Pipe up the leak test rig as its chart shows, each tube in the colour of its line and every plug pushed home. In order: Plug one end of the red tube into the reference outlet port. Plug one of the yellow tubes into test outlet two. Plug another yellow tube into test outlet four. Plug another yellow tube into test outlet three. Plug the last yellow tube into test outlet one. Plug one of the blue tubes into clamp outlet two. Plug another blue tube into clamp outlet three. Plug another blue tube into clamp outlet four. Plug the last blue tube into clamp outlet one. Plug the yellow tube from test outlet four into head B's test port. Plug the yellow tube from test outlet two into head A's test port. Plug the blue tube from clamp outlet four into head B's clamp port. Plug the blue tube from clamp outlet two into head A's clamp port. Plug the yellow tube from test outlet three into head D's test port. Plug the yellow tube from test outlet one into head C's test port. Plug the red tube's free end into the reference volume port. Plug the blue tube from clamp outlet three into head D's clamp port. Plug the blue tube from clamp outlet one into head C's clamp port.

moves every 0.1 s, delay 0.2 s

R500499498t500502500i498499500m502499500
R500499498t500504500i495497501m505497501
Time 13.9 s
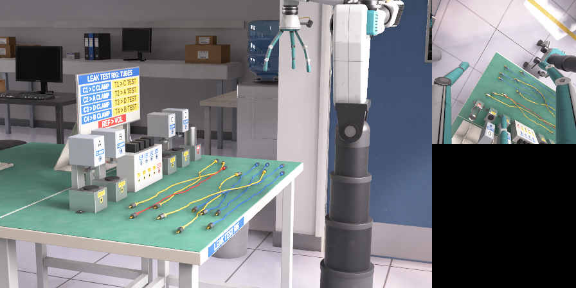C511 R569544880500600500470500405175t500404700i583548700m417548700e655490853

Rt500521506i481489506m519489506
Rt500521505i481489505m519489505
Rt500521504i481489504m519489504
Rt500522503i481489503m519489503
Rt500522502i481489502m519489502
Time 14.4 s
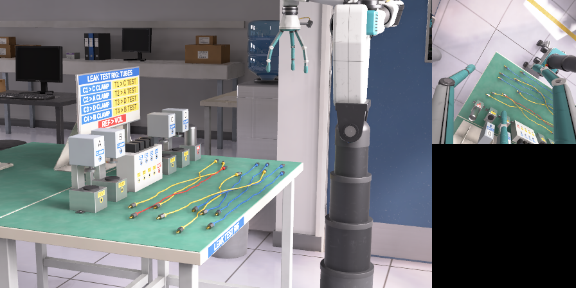C511 R569545880500600500470500405142t500422704i567539704m433539704e655490853

Rt500522501i481489501m519489501
Rt500522500i481489500m519489500
Rt500521499i484491499m516491499
Rt500521497i488493498m512493498
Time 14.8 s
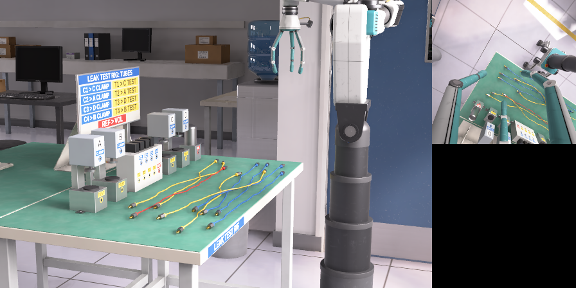C511 R569545879500600500470500405088t500450707i544525707m456525707e655490853

Rt500521496i493496497m507496497
Rt500521495i494497497m506497497
Rt500520494i495497497m505497497
Rt500520493i494497497m506497497
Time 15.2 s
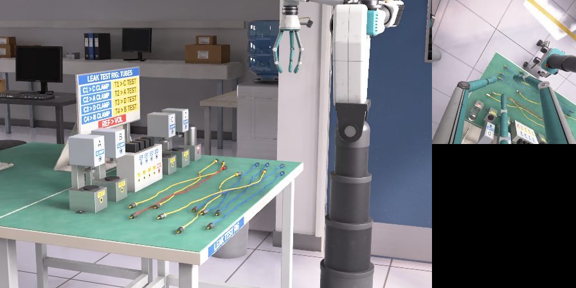C511 R569545879500600500470500405043t500478704i526515705m474515705e655490853

Rt500519492i494497497m506497497
Rt500519492
R501497498t500518491
R501497497t500518489
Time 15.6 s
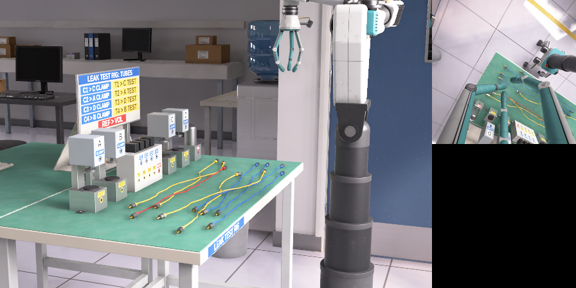C511 R569545879500600500470500405020t500505695i519511701m481511701e655490853

Rt500517489
Rt500516488
Rt500515487
Rt500515487
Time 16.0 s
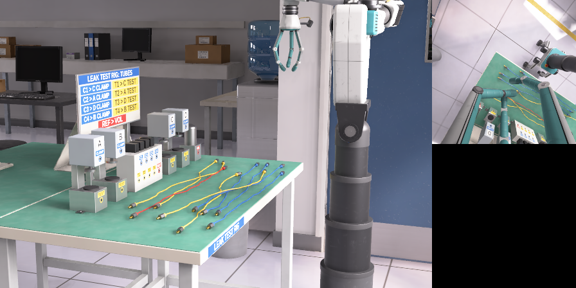C511 R569544879500600500470500405034t500529682i517510700m483510700e655490853

Rt500511488
Rt500507490 B500501501
Rt500504492 B503509506
Rt500503492 B509523514
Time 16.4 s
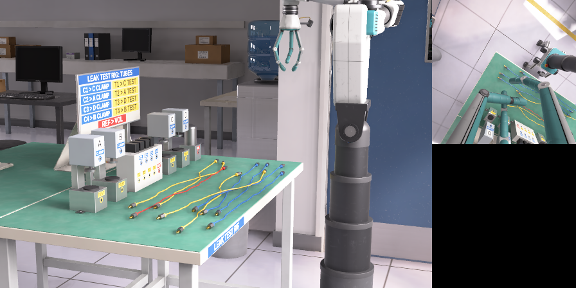C511 R569544879500600500470500405046t500548666i517510700m483510700e656490853

B514537522
B516544526
B516543526
B513534521
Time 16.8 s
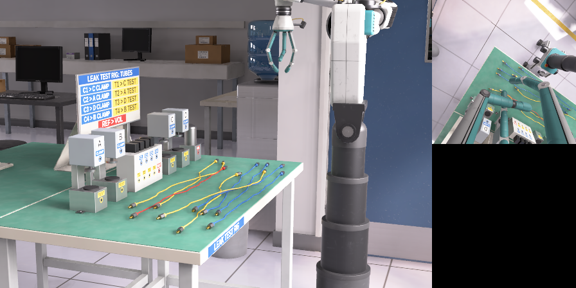C511 R559545873500600499474499404050t500553655i517510700m483510700e645490848

B507518512
hold
hold
hold
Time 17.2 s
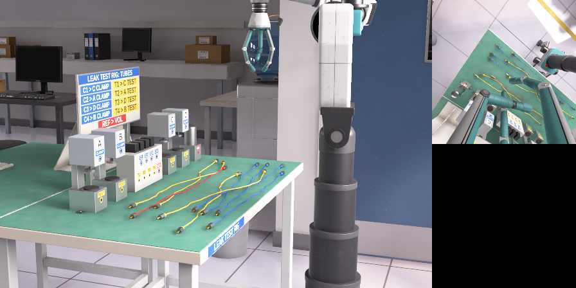C511 R537543852501600501480501402050t500553654i517511700m483510700e627490838

hold
hold
hold
hold
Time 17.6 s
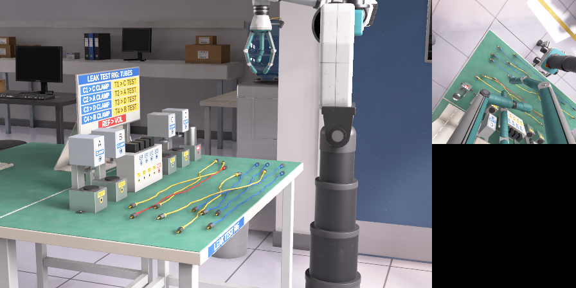C511 R540545858500600499479499402050t500553654i517511700m483510700e628490839

hold
hold
hold
R500499497 B500500500
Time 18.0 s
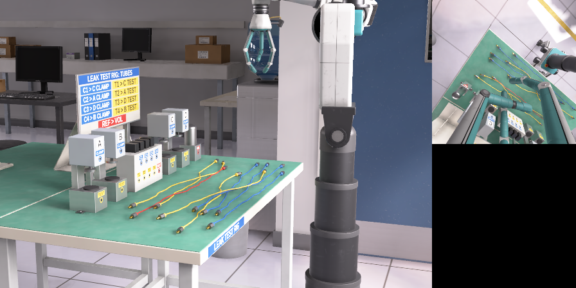C511 R539544855500600500479500402050t500553654i517511700m483510700e628490838

R495497485497503501500
R489494470494505502500
R483492455491509503500
R480491446488511504500
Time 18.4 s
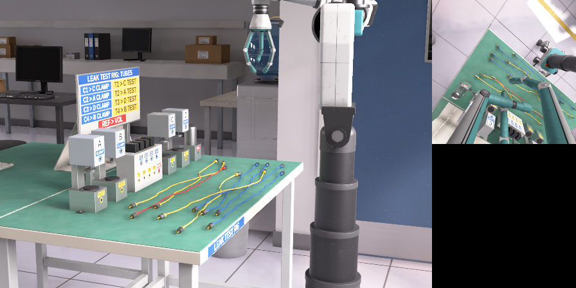C511 R539544854500600499479499402050t500553654i517511700m483510700e627490838

R479491441485513505500
R479491440483514506500
R479492441483515506500
R480492441483516507500
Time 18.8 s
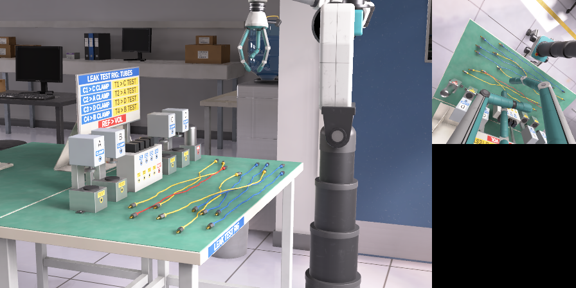C511 R532542838495599488468487406050t500553654i517511700m483510700e625491840

R480492441483516508500e508503497
R480491440484515509500
R480491440485514510500
R480492441486513510500
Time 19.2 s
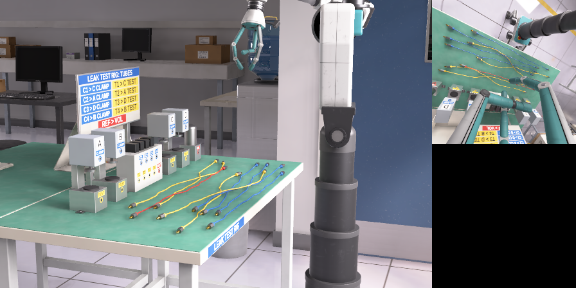C511 R524539818484595472454468417050t500553654i517511700m483510700e625491840

R482493445489511508500
R485494454491509507500
R490496469
R495497483
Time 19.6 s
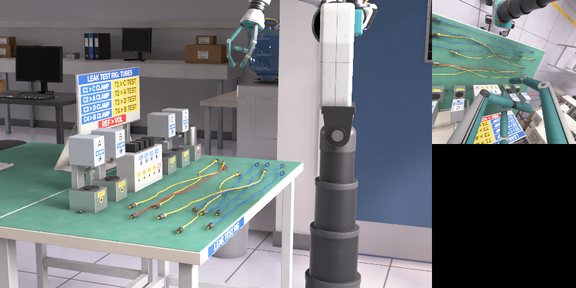C511 R517537798470587461447451431050t500553654i517511700m483510700e627492839

hold
hold
hold
hold
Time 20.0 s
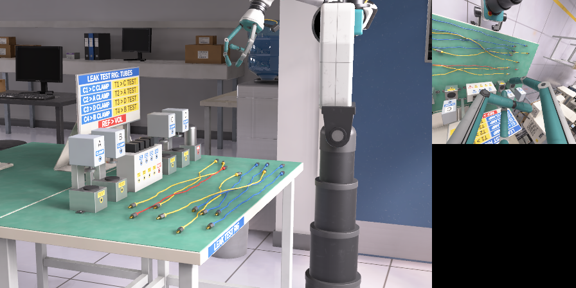C511 R514535791465584459445446436050t500553654i517511700m483510700e627492839

R500499499
R498500499
R495501499501499500500
R491502499502498500500
R486504498503497500500
R482506498503496500500
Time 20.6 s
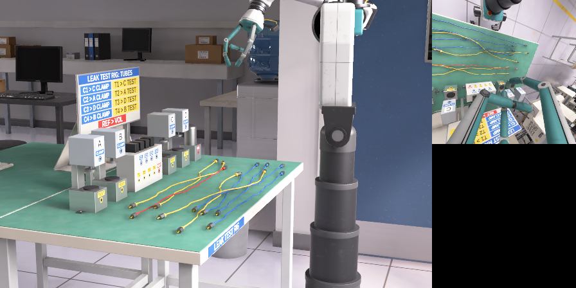C511 R513536791465584459446446436050t500553654i517511700m483510700e626492839

R477508497504495501500
R472511496504494501500
R468513494504494502500
R464516491505493502500
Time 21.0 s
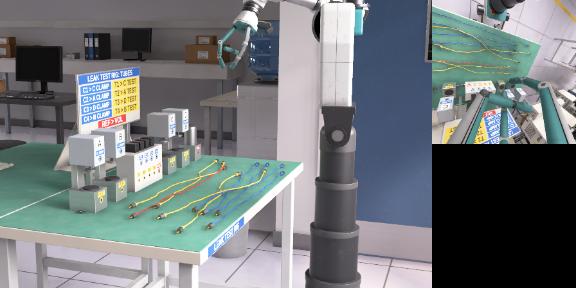C511 R508538791466585460449448432050t500553654i517511700m483510700e619494842

R461518489505493503500
R457521485504493503500
R455524481503493504500
R453526477503493504500e447537501
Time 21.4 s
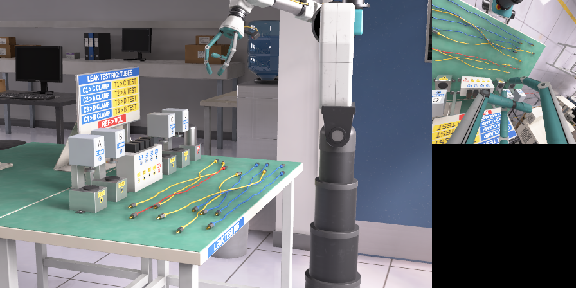C511 R497543789468587462455450426050t500553654i517510700m483510700e604499846

R452529473502493505500e446545497
R452532468501494505500e446553492
R452534465499495505500e450555487
R454536461498496505500e453558481
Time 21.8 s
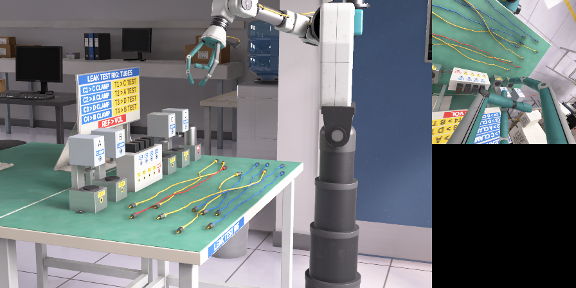C511 R481552782468587462464451420050t500553654i517510700m483510700e585509847

R456538457497497505500e456561475
R459540454497498505500e462564470
R463541453496500505500e467566464
R467541452495501504500e473567458
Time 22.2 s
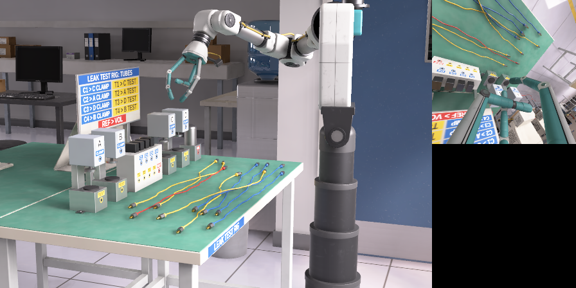C511 R465564770466584458471448420050t500553654i517510700m483510700e567529841

R471542451494502503500e479567453
R475542451494504502500e485565449
R479542451494505502500e490562446
R484541453494506501500e496559444
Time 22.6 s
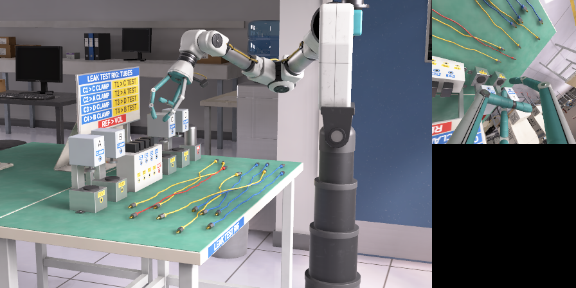C511 R453577755463580453473443423050t500553654i517510700m483510700e556551828

R488539455494506500500e500554442
R492537458495506499500e504549442
R495535460495507498500e507543443
R498534462495507497500e509537446
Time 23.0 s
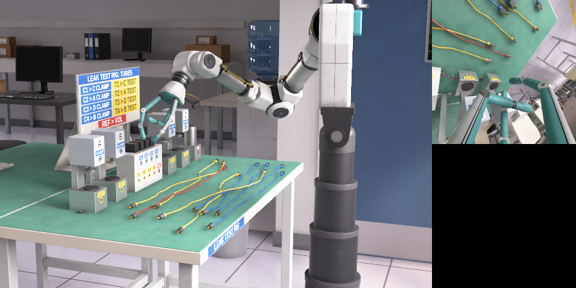C511 R446591739460576449470437429050t500553654i517510700m483510700e553571809

R500531466496507497500e510532449
R502528469496506497500e511526453
R503524473497506497500e511522457
R504520476497505497500e510517463
